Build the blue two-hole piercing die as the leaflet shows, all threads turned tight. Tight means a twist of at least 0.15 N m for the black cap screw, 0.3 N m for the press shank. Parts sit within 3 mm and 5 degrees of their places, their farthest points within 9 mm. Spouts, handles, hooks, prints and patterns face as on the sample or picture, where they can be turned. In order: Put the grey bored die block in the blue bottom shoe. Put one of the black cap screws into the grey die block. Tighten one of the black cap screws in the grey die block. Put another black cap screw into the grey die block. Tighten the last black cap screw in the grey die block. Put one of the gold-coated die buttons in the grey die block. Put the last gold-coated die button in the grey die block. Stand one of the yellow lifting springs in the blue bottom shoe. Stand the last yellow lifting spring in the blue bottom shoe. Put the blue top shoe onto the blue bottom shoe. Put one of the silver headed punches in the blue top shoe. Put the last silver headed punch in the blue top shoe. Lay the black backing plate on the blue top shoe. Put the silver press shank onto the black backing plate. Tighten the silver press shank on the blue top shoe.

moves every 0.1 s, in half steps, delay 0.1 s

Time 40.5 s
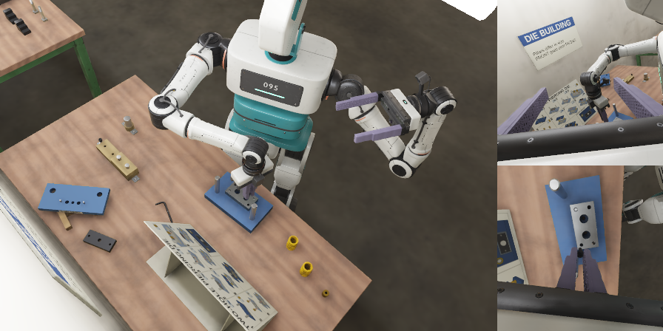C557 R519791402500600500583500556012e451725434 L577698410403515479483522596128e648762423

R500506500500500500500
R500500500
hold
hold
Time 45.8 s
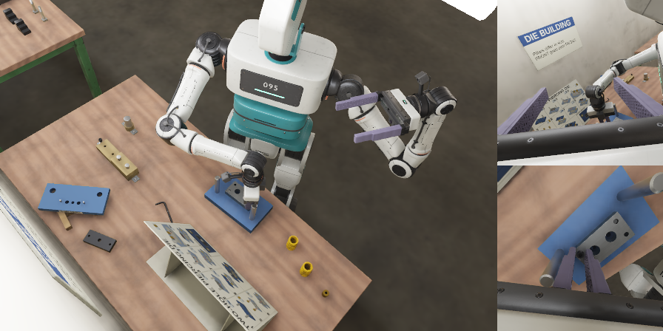C557 R519808402501600500501500600019e454750438 L576698410403515479483522596128e648762423

R500498500500472500500
R500500500500444500500
R500500500498416500500
R498500500498398500500
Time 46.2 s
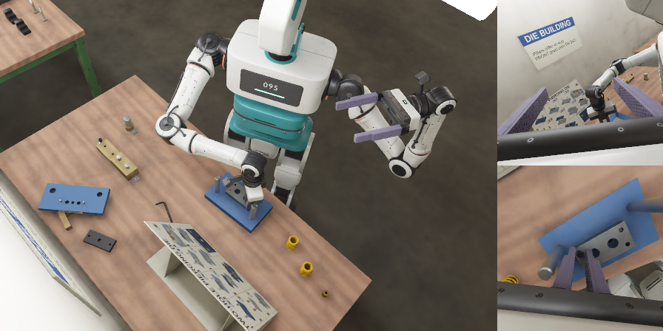C557 R519808402501600501479499598019e453749437 L576698410403515479483522596128e648762423

R498500500498392500500
R500500500500392500500
R500500500500390500500
R500500500500390498500
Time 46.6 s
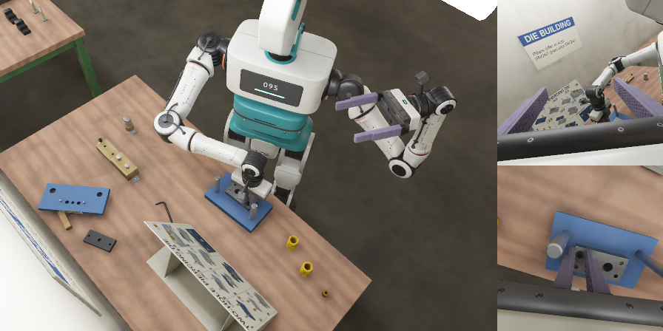C557 R519808402500600500410500545019e452745436 L576698410403515479483522596128e648762423

R500500500498390498500
R500500500498390500500
R500498500498390500500
R500500500500390500500
